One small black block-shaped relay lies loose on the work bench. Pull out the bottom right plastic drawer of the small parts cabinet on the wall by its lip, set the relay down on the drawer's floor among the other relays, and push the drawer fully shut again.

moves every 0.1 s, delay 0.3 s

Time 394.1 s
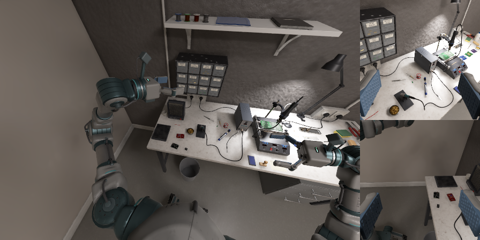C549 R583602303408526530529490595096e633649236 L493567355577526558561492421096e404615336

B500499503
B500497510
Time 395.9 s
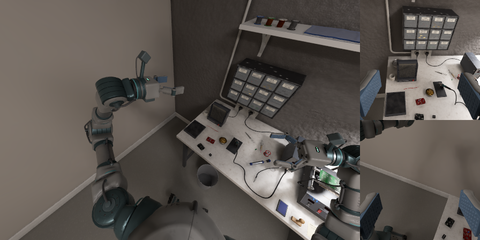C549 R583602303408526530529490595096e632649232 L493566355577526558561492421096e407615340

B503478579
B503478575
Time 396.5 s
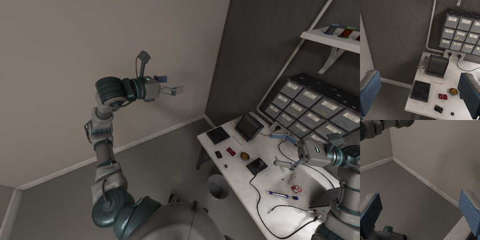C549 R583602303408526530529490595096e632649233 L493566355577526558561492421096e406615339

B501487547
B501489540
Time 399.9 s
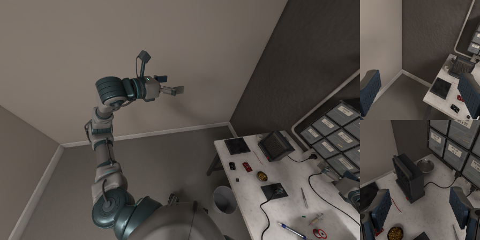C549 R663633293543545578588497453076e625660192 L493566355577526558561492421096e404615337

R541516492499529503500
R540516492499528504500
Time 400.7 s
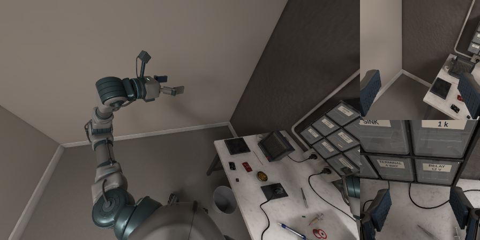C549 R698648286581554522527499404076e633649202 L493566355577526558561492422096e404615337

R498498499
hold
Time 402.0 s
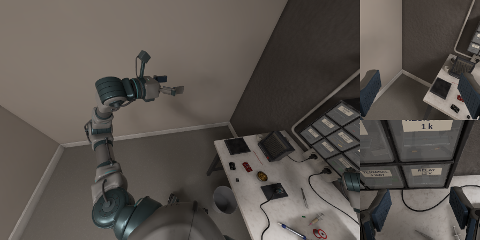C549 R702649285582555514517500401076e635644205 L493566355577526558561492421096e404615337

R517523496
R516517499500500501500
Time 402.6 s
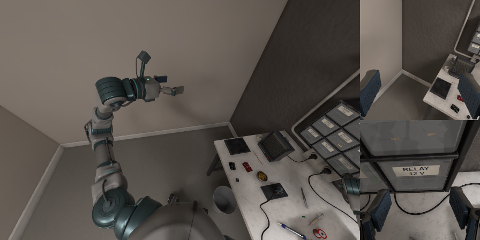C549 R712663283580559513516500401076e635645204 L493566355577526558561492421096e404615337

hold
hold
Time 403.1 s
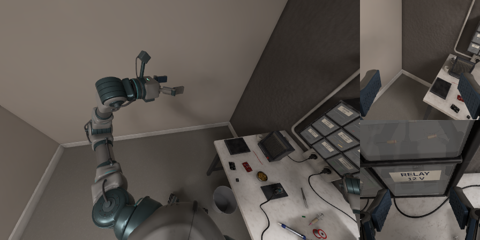C549 R715665283580559513516500401076e635646206 L492566355577526558561492421096e404615337

R499497499
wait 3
R498498499500500500474
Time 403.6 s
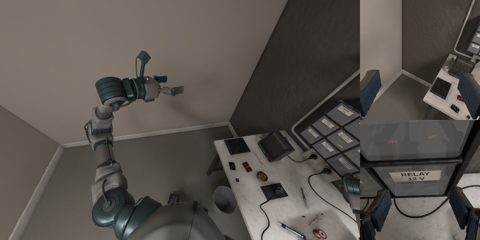C549 R715664283580559513516500401076e635646206 L492566355577526558561492421096e404615337

hold
hold
hold
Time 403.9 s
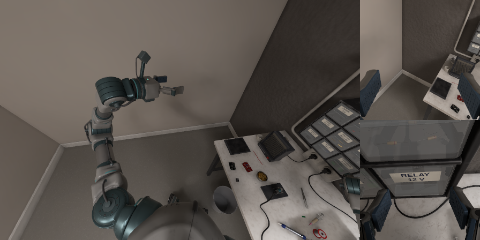C549 R715664283580559513516500401076e635646206 L492566355577526558561492421096e404615337

hold
hold
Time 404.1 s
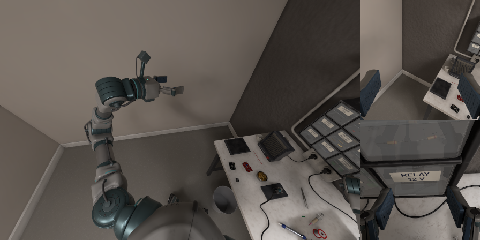C549 R715664283580559513516500401063e635646206 L492566355577526558561492421096e404615337

R497499495
R492499494
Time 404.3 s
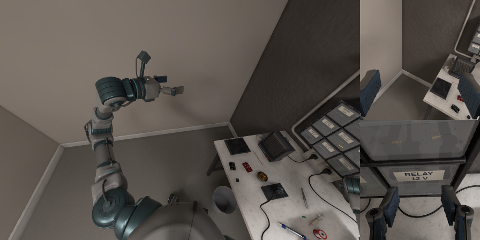C549 R714664284580559514517500401056e635646205 L493567355577526558561492421096e404615336

R485499493
R479499492
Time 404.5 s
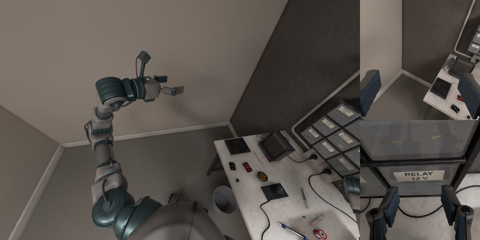C549 R715664283580559514517500401056e635646205 L493566354577526558561492421096e404615336

R474499491
R471499490
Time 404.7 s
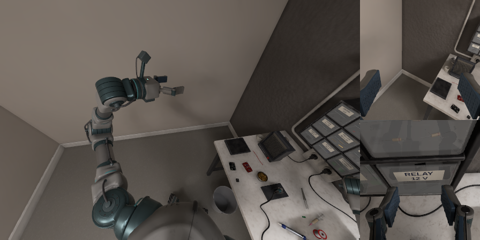C549 R713664283580558514517500401056e635645204 L493567354577526558561492421096e404615336

R470499489499500501500
R470499489
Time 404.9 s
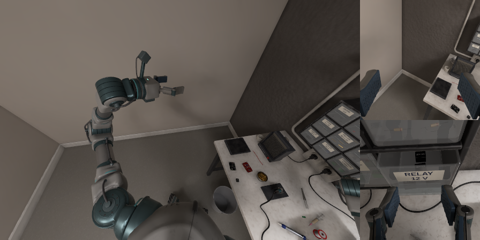C549 R709664283580558514517501401056e635644201 L493567354577526558561492421096e404615336

R470499489
R471499489
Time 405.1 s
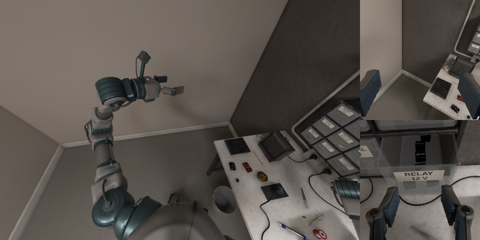C549 R704664282580558514517501401056e634643198 L493567354577526558561492421096e404615336

R476499490
R483499491
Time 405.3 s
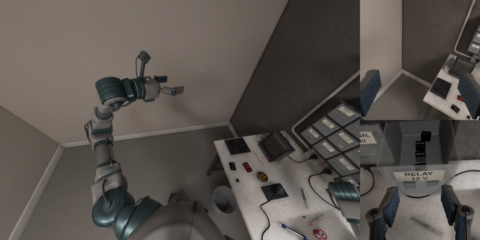C549 R696664280580558514517501402056e634641194 L493567354577526558561492421096e404615336

R490499492
R496499493
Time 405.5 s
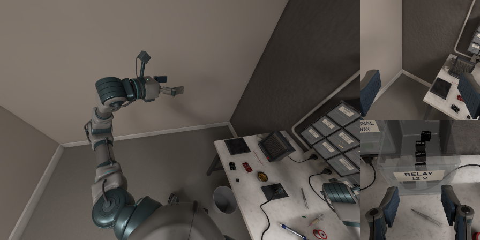C549 R690664279580558514517501402056e634641192 L493567354577526558561492421096e405615336

hold
hold
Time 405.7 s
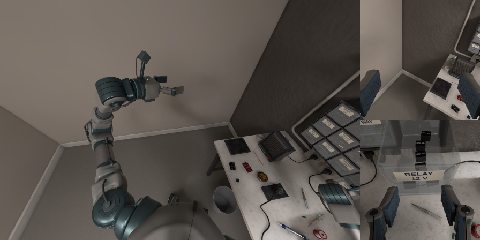C549 R686664279580558514517501402056e633642191 L493567354577526558561492421096e405615336

R500498497500500500500
hold
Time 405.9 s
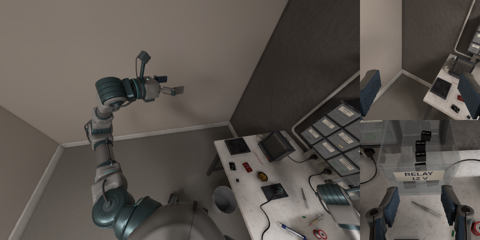C549 R684664278580559514517501402056e633642191 L493567354577526558561492421096e405615336

hold
hold
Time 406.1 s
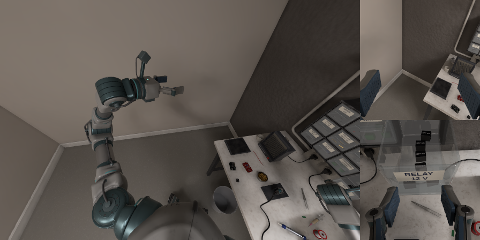C549 R684664278580559514517501402056e633642191 L493567354577526558561492421096e405615336

R499498498
hold
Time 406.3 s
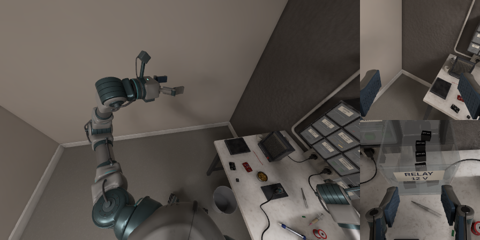C549 R684664279580559514517501402056e633642192 L493566354577526558561492421096e404615336

hold
hold
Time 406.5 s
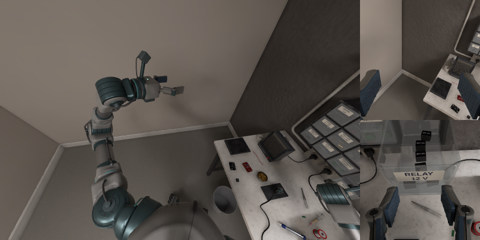C549 R684664279580559515518501402056e633642192 L493566355577526558561492421096e404615336

R500498498500500500510
hold
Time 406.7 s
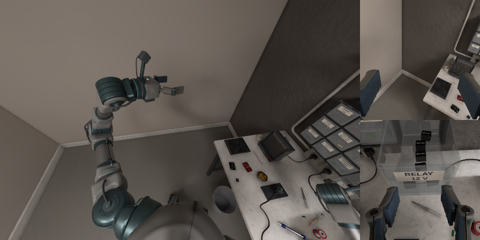C549 R684664279580559515518501402056e633642192 L493566355577526558561492421096e404615336

hold
hold
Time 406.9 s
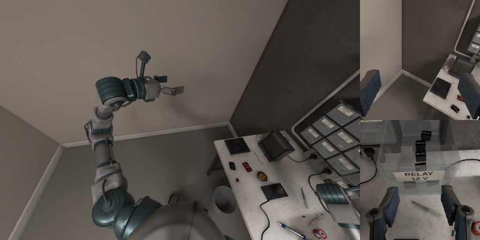C549 R684664279580559515518501402056e633642192 L493566355577526558561492421096e404615336

R498498499
R492498496
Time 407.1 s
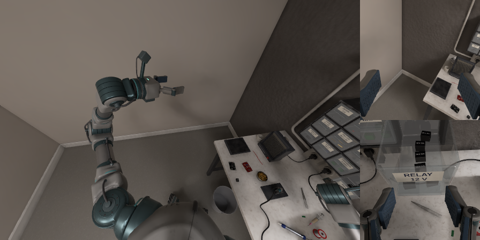C549 R684664279580559514518501402066e633642192 L493566355577526558561492421096e404615337

R482497492499501500500
R468497494499497502500
R455497501499491505500
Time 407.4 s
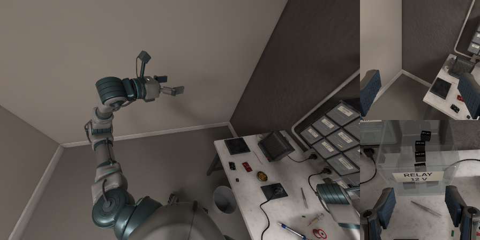C549 R684664279580559514518501402066e633642192 L493566355577526558561492421096e404615337

R447498508498485507500
R444499514496481509500
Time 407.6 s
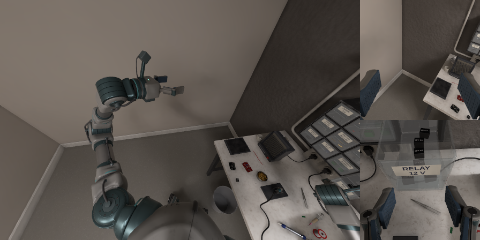C549 R681664278580559514517500401066e632643191 L493566355577526558561492421096e404615337

R445500517495478511500
R444499518494477511500e507486505
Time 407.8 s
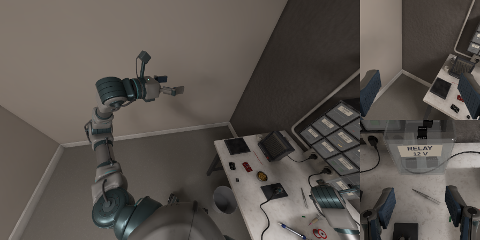C549 R672664278577562518523500403066e631645190 L493566355577526558561492421096e404615337

R444499517494477510500e509479509
R443499517493476510500e511470514
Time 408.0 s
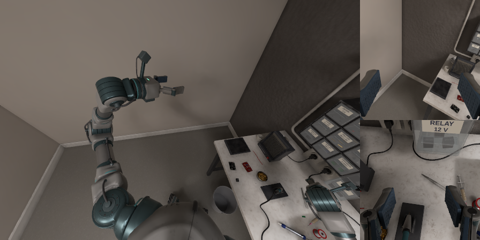C549 R660664281569567527536500407066e631645190 L493566355577526558561492421096e404615337

R447500515492478510500e510481518
R453500513492480508500e505507525
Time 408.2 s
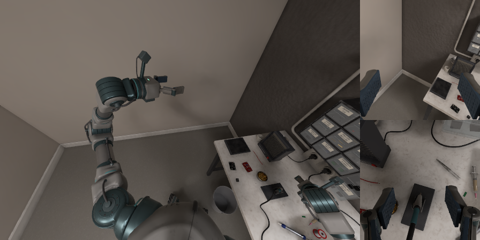C549 R648664285559573534551499414066e632643191 L493566355577526558561492421096e404615337

R456500513493481507500e502522530
R452504514492480507500e499529539
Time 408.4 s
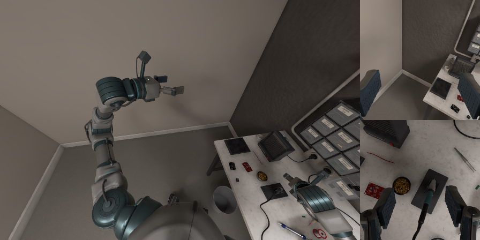C549 R640664288550578539562499421066e634637193 L493566355577526558561492422096e404615337

R449509514491478506500
R451520514490477505500
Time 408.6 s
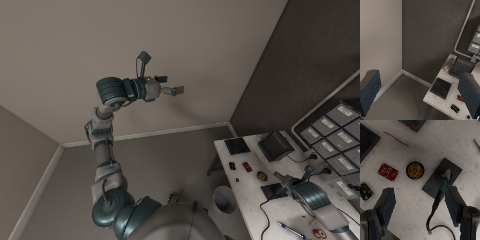C549 R627665292536584540575499434066e636638198 L493567355577526558562492422096e405615337

R458532512490478504500
R469543509492481503500
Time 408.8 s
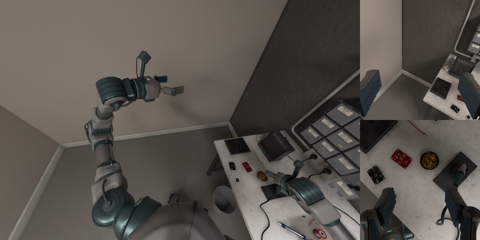C549 R617666295526588540584499446066e636643206 L493566355577526558561492422096e404615337

R481551505495485502500
R491553501497489501500
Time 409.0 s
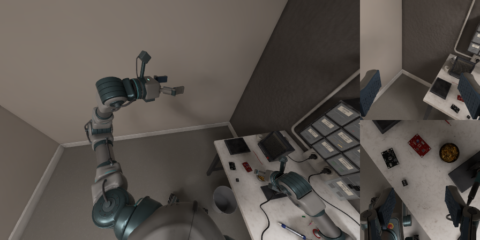C549 R606670298516592537592499461066e634650215 L493566355577526558562492422096e404615337

R497549499498493501500
R500538499499495501500
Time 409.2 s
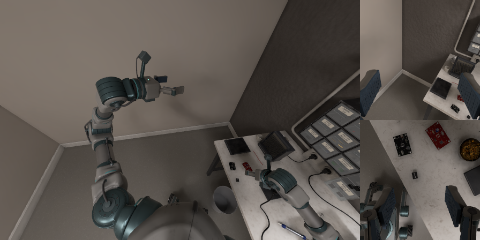C549 R601677300510594533596499473066e632656219 L493567355577526558562492422096e405615336

R501527499500497500500
R501513498
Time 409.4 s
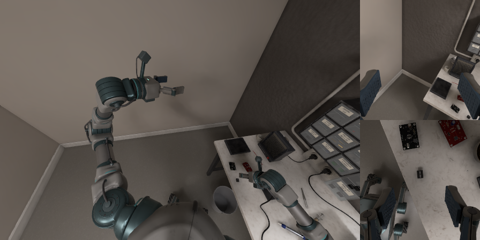C549 R597691301505595530599499484066e630660217 L493567355577526558561492421096e405615336

R500503498
R500499499500500500500
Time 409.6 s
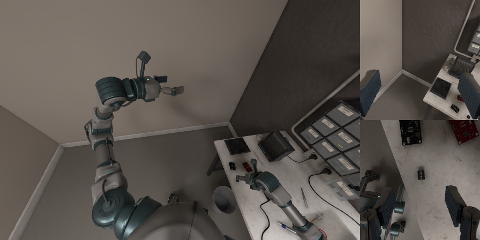C549 R597700302503596529599500489066e629662215 L493566355577526558561492421096e405615336

hold
R500500499499500500473
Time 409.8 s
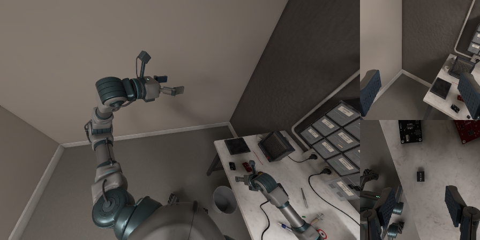C549 R597704301503596529599500490066e628663214 L493566355577526558561492421096e405615336

R500507501498500500500
R499515503496500500500
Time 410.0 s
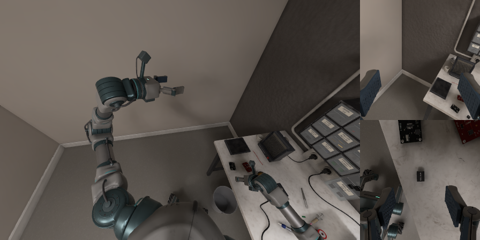C549 R597704301503596529599500490066e628663214 L493566355577526558561492421096e405615337

R499523505494500501500
R500527506494501501500
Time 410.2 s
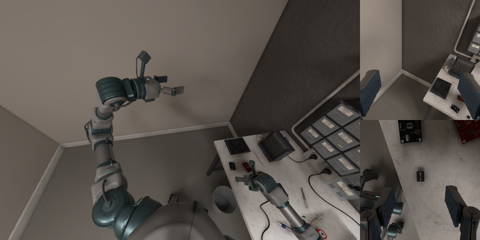C549 R597704301503596529599500490066e628663214 L493566355577526558561492421096e405615336

R500525504495501500500
R499520501497500500500
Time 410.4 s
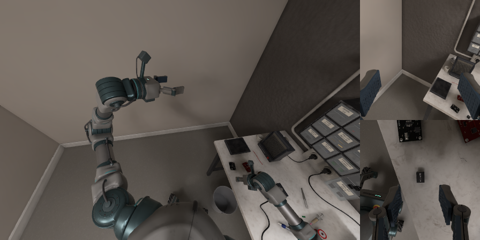C549 R597708302503597526599500490041e627665216 L493566355577526558561492421096e405615337

R499516500
R500512499499500500500
